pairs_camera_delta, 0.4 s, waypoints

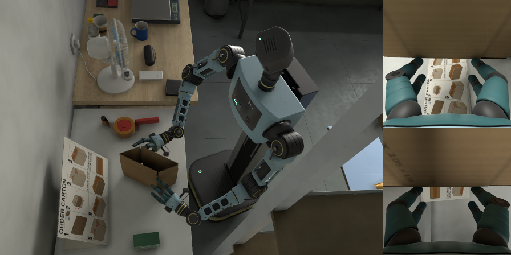R -259 122 1503, -82 45 -37, 10 -51 -85, 88, tips 19 -52 131, 19 52 131, -19 51 131, -19 -52 131. L -163 275 1425, -78 -57 25, -10 51 85, 87, tips 19 52 131, 19 -52 131, -19 -52 131, -19 52 131. Base. Camera 1489, 10 -51 -85

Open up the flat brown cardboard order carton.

R: position x=-6 y=-11 z=+6 rotation rx=-0.1 ry=-0.3 rz=-0.5 grip=+1 thumb thumb_x=+0 thumb_y=+0 thumb_z=+0 index index_x=+0 index_y=+0 index_z=+0 middle middle_x=+0 middle_y=+0 middle_z=+0 ring ring_x=+0 ring_y=+0 ring_z=+0 | L: position x=+6 y=+12 z=-7 rotation rx=+0.1 ry=+0.0 rz=-0.1 grip=+1 thumb thumb_x=+0 thumb_y=-1 thumb_z=+0 index index_x=+0 index_y=-1 index_z=+0 middle middle_x=+0 middle_y=+0 middle_z=+1 ring ring_x=+0 ring_y=+1 ring_z=+1 | base forward=+1 left=+0 turn_left=+0.0
